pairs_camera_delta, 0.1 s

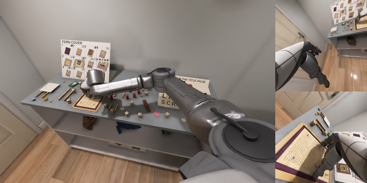R -307 15 751, 6 47 88, -95 -25 20, 104, tips 9 -11 133, 25 110 136, 7 113 135, -11 114 132. L -614 174 154, 0 75 66, 48 58 -66, 104, tips 9 10 133, 25 -112 135, 7 -113 135, -11 -113 131. Base. Head -29 41. Camera 536, 0 -75 -66

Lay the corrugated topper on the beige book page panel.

R: position x=+3 y=-12 z=-9 thumb thumb_x=+0 thumb_y=+0 thumb_z=+0 index index_x=+0 index_y=+3 index_z=-1 middle middle_x=+0 middle_y=+0 middle_z=+0 ring ring_x=+0 ring_y=+0 ring_z=+0 | L: position x=+0 y=+0 z=+0 rotation rx=+0.0 ry=+0.0 rz=+0.1 | base forward=+0 left=+0 turn_left=+0.0
